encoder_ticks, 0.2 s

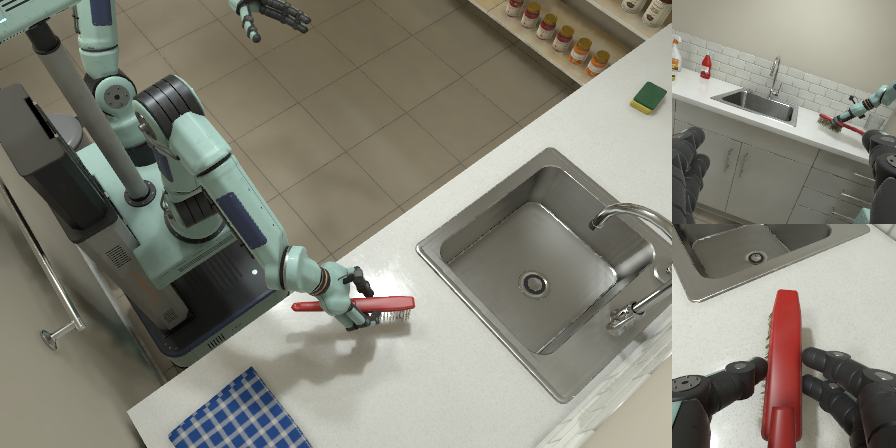R joints 95 -14 11 126 45 39 -13, 236 -690 95, 49 -35 -80, -57 -82 0, 31, tips 0 -27 176, 15 27 178, -15 27 178. L joints 0 16 -5 120 49 85 -49, 510 27 235, 10 -99 -10, -93 -13 35, 152, tips 0 92 177, 15 -91 178, -15 -91 178. Torso joints 438. Camera -72 -977 1253, 29 38 -88, 79 -61 -1
3133,1893,2174,3482,2561,2495,1904,31,0,-27,176,15,27,178,-15,27,178,2043,2233,1990,3413,2610,3013,1491,152,0,92,177,15,-91,178,-15,-91,178,438

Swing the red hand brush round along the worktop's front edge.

3106,1886,2135,3490,2522,2576,1800,16,0,-16,173,15,19,176,-15,18,176,2043,2233,1990,3413,2610,3013,1491,152,0,92,177,15,-91,178,-15,-91,178,438
